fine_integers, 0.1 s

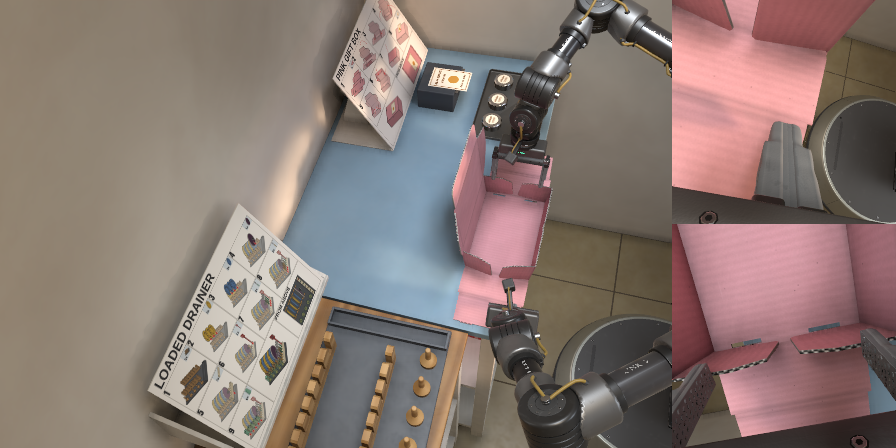R 500 -193 926, 1 18 -98, 100 -1 1, 109. L 448 155 878, 4 -65 -76, -100 -6 -1, 0. Base. Camera 440 916 2382, 27 -49 -83, -94 -30 -13
49974,-19252,92595,-21350,-21217,-2020,10900,44819,15531,87767,18719,-17720,6937,0,0,0,0

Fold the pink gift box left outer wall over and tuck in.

49878,-19396,91651,-21367,-21233,-1935,11000,44129,20056,87418,18758,-18705,5994,0,-7,0,0
